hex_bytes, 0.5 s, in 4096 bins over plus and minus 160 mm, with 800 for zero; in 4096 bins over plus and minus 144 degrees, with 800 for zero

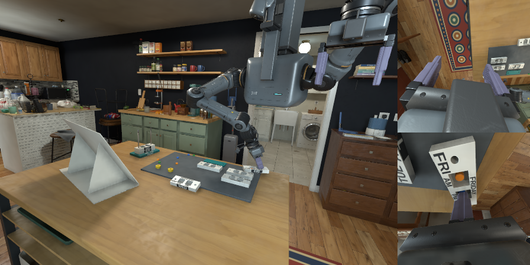R 360 395 929, 43 90 -2, 3 0 100, 0. L 336 -38 432, 0 100 0, -73 0 69, 94. Base. Camera 432, 1 23 97, 100 -5 0

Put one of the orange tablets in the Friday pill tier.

7E0834812800800800FFF800800800800800800000800800800
